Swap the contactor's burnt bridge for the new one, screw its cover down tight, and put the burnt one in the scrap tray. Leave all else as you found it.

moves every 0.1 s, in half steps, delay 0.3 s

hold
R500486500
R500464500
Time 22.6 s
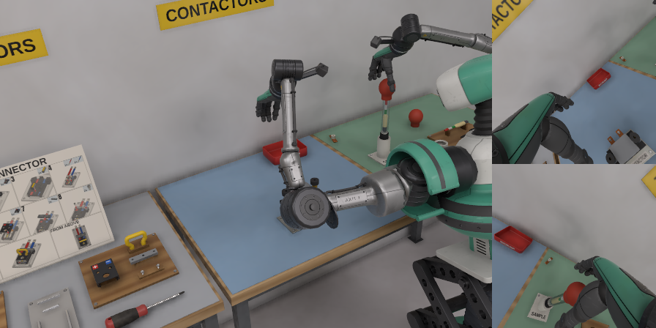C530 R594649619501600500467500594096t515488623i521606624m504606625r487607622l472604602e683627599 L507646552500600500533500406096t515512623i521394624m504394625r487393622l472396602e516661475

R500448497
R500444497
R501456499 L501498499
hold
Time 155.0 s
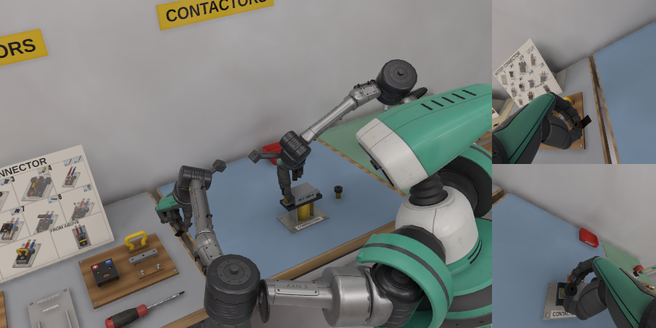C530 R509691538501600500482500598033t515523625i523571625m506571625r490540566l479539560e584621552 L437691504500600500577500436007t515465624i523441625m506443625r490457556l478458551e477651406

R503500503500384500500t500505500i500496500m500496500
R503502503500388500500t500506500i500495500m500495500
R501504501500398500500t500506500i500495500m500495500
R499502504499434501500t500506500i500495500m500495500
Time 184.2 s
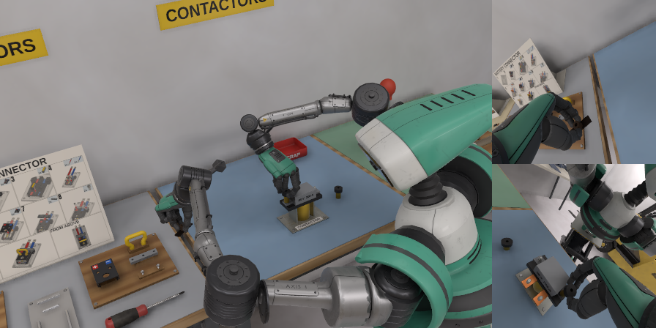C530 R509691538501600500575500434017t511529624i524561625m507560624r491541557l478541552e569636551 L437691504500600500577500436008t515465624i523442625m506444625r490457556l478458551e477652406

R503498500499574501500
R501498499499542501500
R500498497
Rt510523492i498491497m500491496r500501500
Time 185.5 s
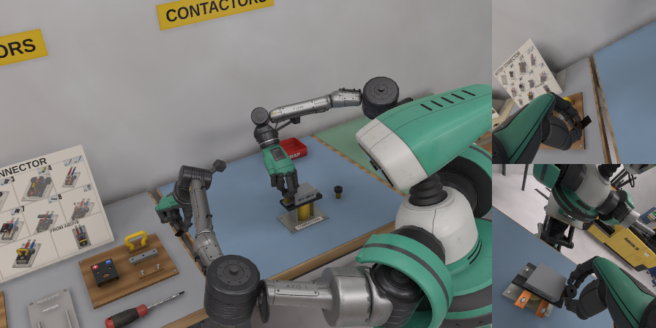C530 R509691538500600500543500410021t513526624i524562625m506562624r490542556l478542551e576634556 L437691504500600500577500436008t515465624i523442625m506444625r490457556l478458551e477652406

Rt502499500i500505500l500499504
Rl500499503
Rm500501500r500500502l500501504
Rt500501500r500500502l501499504
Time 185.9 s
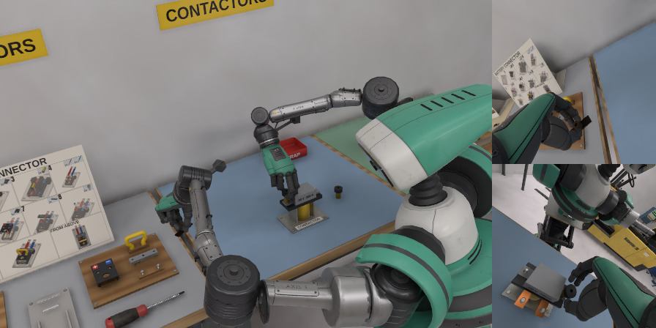C530 R509691538500600500543500410032t514522624i524569625m506569625r490540560l478540553e576634556 L437691504500600500577500436008t515465624i523442625m506444625r490457556l478458551e477652406

R503490500500498500500r500500502l501499504
R503466500500492500500r500500502
R511446506500474500500r500500502
R535448522500440500500e497482486
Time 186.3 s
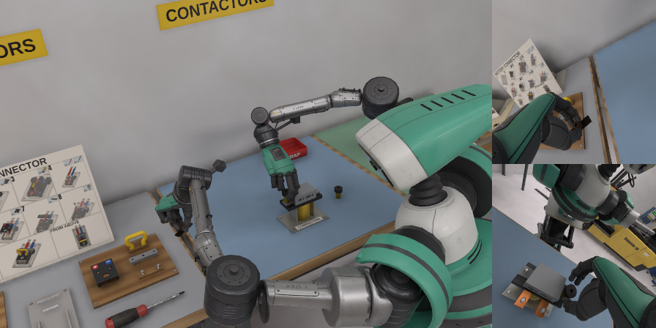C530 R509691538500600500543500410032t515523624i524570625m506570625r490540563l479540558e576634556 L437691504500600500577500436008t515465624i523442625m506444625r490457556l478458551e477652406

R560464539501410499500e506482492
R576484552501394499500e520464489
R581500555501390499500e537448486
R583506556501392499500e555448494
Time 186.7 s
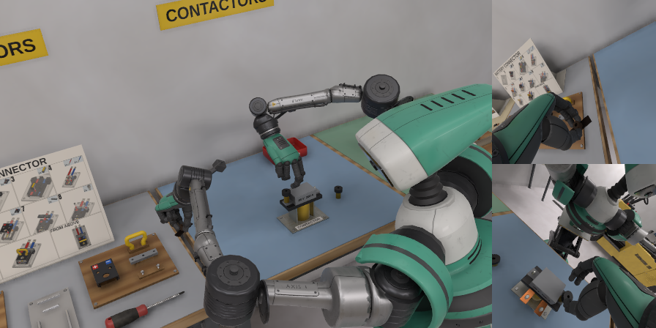C530 R514682541500600500566500424032t515523624i524570625m506570625r490540566l479539560e576632554 L437691504500600500577500436008t515465624i523442625m506444625r490457556l478458551e477652406

R584508555503392497500e573466512
R586510556503392497500e589484528
R583512556501390499500e604496535
R580524553501390499500e615510538
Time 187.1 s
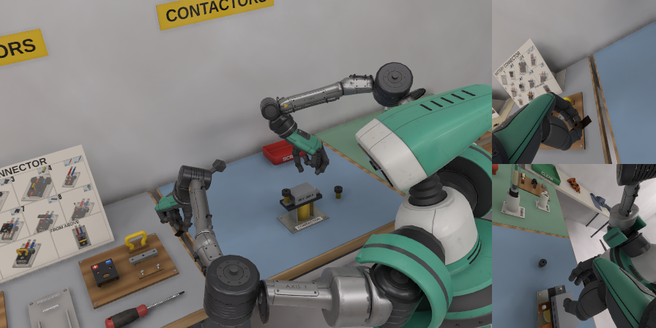C530 R527682550499600500598501480032t515523624i524570625m506570625r490540566l479539560e583623553 L437691504500600500577500436008t515465624i523442625m506444625r490457556l478458551e477652406

R570542546501390499500e617544548
R552566533503392497500e607576555
R532582522503396497500e593598552
R514582511501410499500e576592538
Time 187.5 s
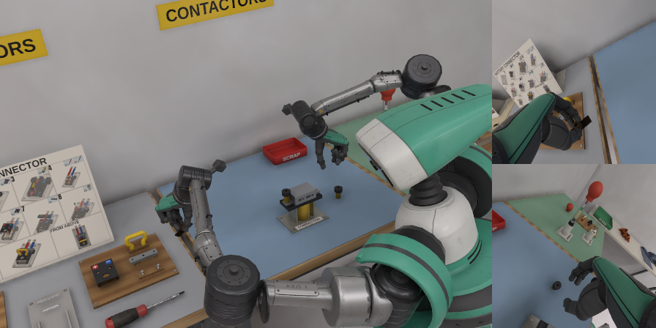C530 R545686562499600500581501559032t515523624i524570625m506570625r490540566l479539560e603622559 L437691504500600500577500436008t515465624i523442625m506444625r490457556l478458551e477652406

R506566503500430500500e561572522
R500538497501460501500
R500514497
hold
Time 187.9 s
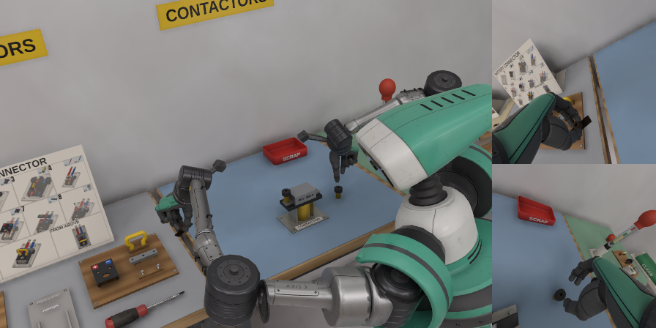C530 R551699566501600500532500595032t515523624i524570625m506570625r490540566l479539560e622638569 L437691504500600500577500436008t515465624i523442625m506444625r490457556l478458551e477652406

L500500500
hold
hold
R501518499
R501536499t500503500i500498500m500498500
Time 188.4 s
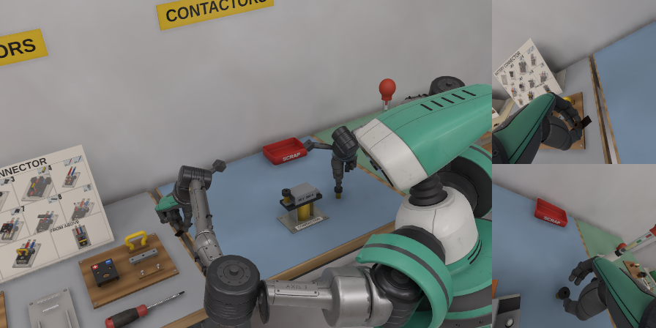C530 R551704566500600500515500599032t515523624i524570625m506570625r490540566l479539560e626643570 L437691504500600500577500436008t515465624i523442625m506444625r490457556l478458551e477652406

R501542499t500505500i500493500m500496500
R500532500i500491500m500496500
R501518499t500504500i500496500m500495500
R501506499t500504500i500497500m500496500
